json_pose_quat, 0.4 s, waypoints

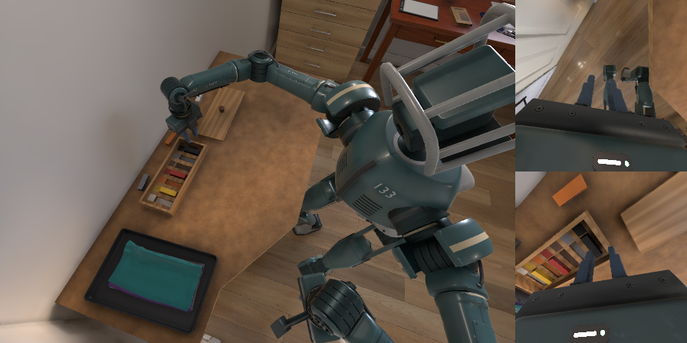R 511 -401 81, -3 5 -100, -85 -53 0, 26. L 360 222 181, 0 0 -100, -18 -98 0, 24. Base. Camera 491 174 808, -20 -44 -88, -94 33 5
{"right": {"position": [0.511, -0.401, 0.081], "rotation": [0.012, -0.875, 0.482, 0.025], "gripper": 0.026}, "left": {"position": [0.360, 0.222, 0.181], "rotation": [0.000, -0.996, 0.088, 0.001], "gripper": 0.024}, "base": [0.000, 0.000, 0.000]}

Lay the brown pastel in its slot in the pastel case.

{"right": {"position": [0.495, -0.427, 0.081], "rotation": [0.057, -0.744, 0.664, 0.042], "gripper": 0.028}}
